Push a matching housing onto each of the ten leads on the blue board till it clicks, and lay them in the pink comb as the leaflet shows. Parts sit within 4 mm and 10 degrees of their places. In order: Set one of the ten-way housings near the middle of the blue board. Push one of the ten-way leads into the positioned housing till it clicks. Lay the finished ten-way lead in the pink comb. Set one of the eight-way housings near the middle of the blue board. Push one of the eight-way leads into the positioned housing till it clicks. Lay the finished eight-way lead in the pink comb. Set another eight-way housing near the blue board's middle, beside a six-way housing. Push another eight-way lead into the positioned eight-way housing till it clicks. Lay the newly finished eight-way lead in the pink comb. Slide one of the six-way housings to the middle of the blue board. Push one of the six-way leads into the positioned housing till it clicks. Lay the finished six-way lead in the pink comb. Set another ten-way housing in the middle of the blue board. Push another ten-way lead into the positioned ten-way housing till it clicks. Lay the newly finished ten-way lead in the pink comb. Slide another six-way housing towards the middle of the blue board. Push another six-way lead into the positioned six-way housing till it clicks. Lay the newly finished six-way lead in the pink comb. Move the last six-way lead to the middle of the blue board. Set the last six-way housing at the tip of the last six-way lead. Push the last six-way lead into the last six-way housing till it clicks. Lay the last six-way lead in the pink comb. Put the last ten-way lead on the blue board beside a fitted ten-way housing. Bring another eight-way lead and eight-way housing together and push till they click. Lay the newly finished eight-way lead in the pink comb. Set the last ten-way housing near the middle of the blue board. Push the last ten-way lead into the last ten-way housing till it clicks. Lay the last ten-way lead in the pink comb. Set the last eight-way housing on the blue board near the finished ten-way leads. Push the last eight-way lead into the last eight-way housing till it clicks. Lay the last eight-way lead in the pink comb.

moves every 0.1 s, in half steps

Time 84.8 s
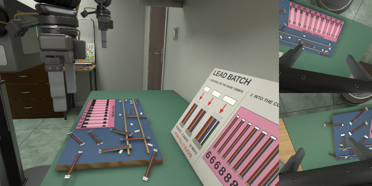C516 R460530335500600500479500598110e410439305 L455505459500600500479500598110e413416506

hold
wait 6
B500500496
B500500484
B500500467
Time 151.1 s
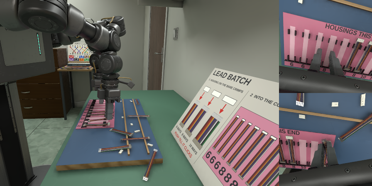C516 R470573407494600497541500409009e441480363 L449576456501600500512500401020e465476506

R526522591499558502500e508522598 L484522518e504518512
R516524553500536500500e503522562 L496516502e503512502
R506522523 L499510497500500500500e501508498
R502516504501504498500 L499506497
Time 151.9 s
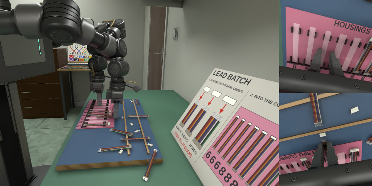C516 R474579420493600499513500401009e442485377 L447579458500600500513500401020e465479508

R500500500
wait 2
R504500501
R509500501
R512500500 L500502500
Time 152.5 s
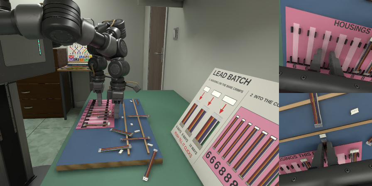C516 R474579420493600499513500401009e442485378 L447579458500600500513500401020e465479508

R513500502 L500504500
R513500502 L499506502
R513500502 L500508500
R512500500 L500510500
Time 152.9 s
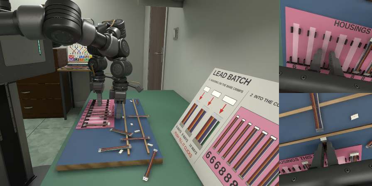C516 R477579421493600499513500401009e442486380 L447580458500600500513500401020e465480508

R511500502 L500514500
R511502502 L497516501
R515502503500502500500 L497520501
R518500502 L497524501
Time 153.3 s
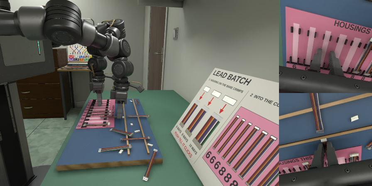C516 R477579421491600499513500401009e442487383 L447580458501600500513500401020e465480508

R519500503 L496526499
R522500503 L496530499
R522500503 L493532500
R524500504
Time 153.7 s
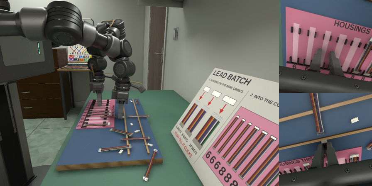C516 R478579421490600498512500401009e442487385 L447580458501600500513500401020e465480507

R527500503
R527500503
R525500502
R516500501 L496526499
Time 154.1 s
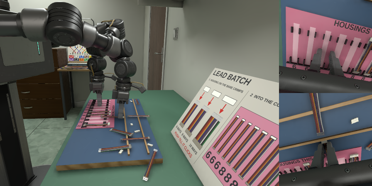C516 R479579421489599498513500401009e442488386 L447580458502600500513500401020e465480507

R509500501503500492515 L497520501
R507500500502500494506 L497514501
L500508500
L499492502
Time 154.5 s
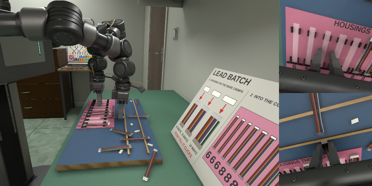C516 R479579421492600499513500401015e442487384 L447580458500600500513500401020e465480508

R502498501 L499478502
R500490500 L500476500
R498480496 L498486499
R501474479
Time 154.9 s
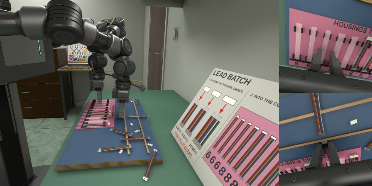C516 R479578421492600499513500401015e442485383 L447576459500600500513500401020e465477508

R507474457501500498500 L502498497500500500495
R511478421501500496500 L511492483
R513482392501500496500 L522484462
R515490374501500496500 L538484434
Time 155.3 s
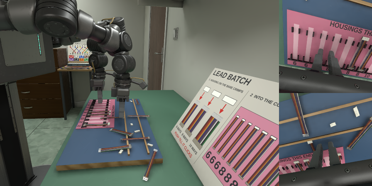C516 R481573410495600499513500401015e442481369 L448575457500600500513500401015e465476506

R515498374502500494500 L552488412e498488430
R517502375502500494500 L563494400
R515500381502500494500 L565496397
R513500403 L562500397
